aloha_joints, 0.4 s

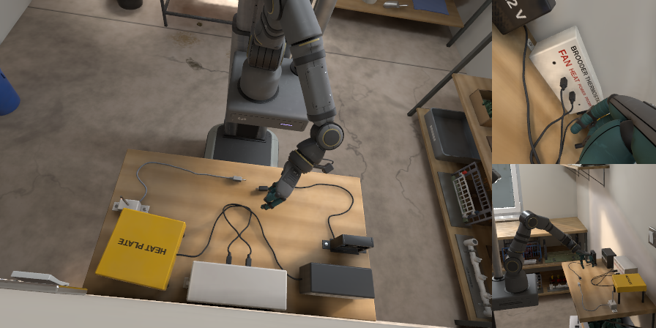R joints 7 18 34 117 99 -59 -86, 496 42 80, 7 -43 -90, 91 -33 23, 32, tips 12 9 105, 13 70 105, 5 36 63. Torso joints 496. Base. Camera 754 -69 751, -46 6 -89, -8 99 11
[0.117, 0.306, 0.599, 2.044, 1.724, -1.025, -1.507, 0.39, 0.012, 0.009, 0.105, 0.013, 0.070, 0.105, 0.005, 0.036, 0.063, 0.496, 0.000, 0.000, 0.000]

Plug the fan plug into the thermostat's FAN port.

[0.123, 0.210, 0.647, 2.167, 1.773, -0.957, -1.819, 0.40, 0.013, 0.008, 0.104, 0.012, 0.070, 0.105, 0.005, 0.036, 0.062, 0.496, 0.000, 0.000, 0.000]
